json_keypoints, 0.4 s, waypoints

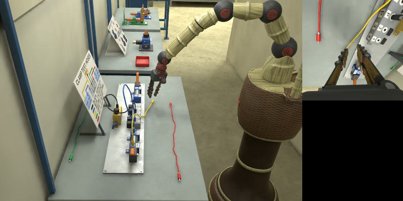R 752 8 962, 24 -9 -97, 83 54 16, 29. Base. Camera 520 1502 1880, 13 -83 -54, -98 -18 3
{"arm": {"points": [722.9, 18.1, 1078.4, 731.0, -5.8, 958.5, 772.0, 20.9, 966.2]}, "base": [0.0, 0.0, 0.000]}

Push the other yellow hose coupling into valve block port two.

{"arm": {"points": [755.8, -31.2, 1046.3, 734.1, -38.2, 925.9, 783.5, -37.1, 927.1]}}
